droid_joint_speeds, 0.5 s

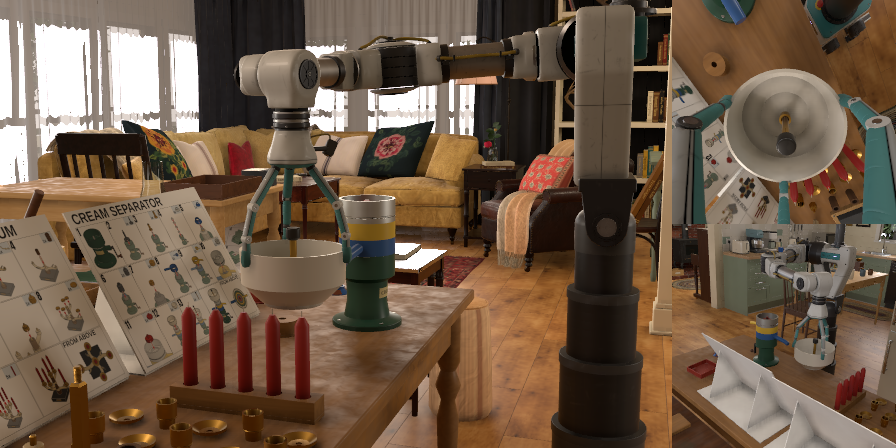R joints 87 -6 -91 63 -94 88 134, 500 217 198, 0 0 -100, -43 90 0, 169, tips 0 -89 200, 80 46 199, -79 46 199. Torso joints 406. Base. Camera 63 1535 457, 26 -95 -15, -96 -26 -1

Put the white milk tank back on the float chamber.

[0.20, 0.43, 0.15, 0.53, 0.17, 0.21, 0.10, 0.12, 0.000, 0.000, 0.000, -0.002, 0.003, 0.000, 0.002, 0.002, 0.000, 0.000, 0.000, 0.000, 0.000]
